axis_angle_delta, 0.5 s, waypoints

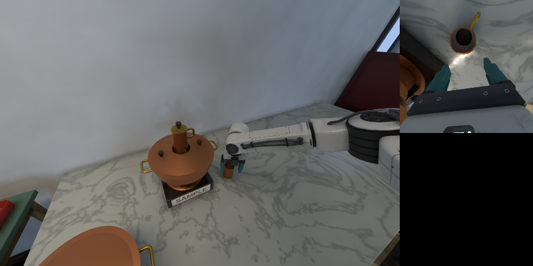R 874 -136 115, 0 0 -100, -44 -90 0, 78. Base. Camera 524 164 663, 75 -29 -60, -35 -93 0

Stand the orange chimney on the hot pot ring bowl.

position: 3.5 -1.8 -0.8; rotation: 0.00 0.00 1.00 27.5
base: 0.0 0.0 0.0
